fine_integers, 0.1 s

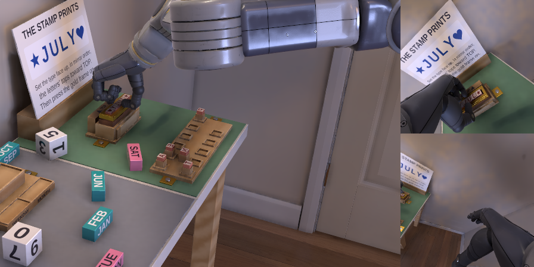R 441 -100 1151, 0 0 -100, 100 0 0, 96, tips 15 -12 123, 21 106 124, 4 106 125, -13 107 122, -28 104 102. L 563 272 849, 0 0 -100, -97 -26 0, 6, tips 18 -31 105, 18 -61 106, 6 -44 74, -10 -40 66, -21 -39 59. Camera -199 1134 1451, 48 -73 -49, -81 -59 9
44135,-10015,115121,22213,22208,28,9600,1494,-1203,12306,2111,10564,12424,395,10632,12533,-1255,10668,12163,-2815,10435,10223,56332,27202,84885,24946,-19080,-18,616,1769,-3135,10537,1814,-6146,10617,634,-4356,7415,-973,-4043,6623,-2087,-3932,5942

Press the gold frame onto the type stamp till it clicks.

44196,-10003,115094,22214,22210,9,9600,1492,-1200,12307,2112,10562,12425,393,10631,12533,-1256,10666,12164,-2816,10434,10224,56259,27271,84231,24924,-19074,-81,850,1751,-3044,10623,1714,-6446,10817,629,-4334,7479,-975,-4041,6632,-2060,-3936,5951
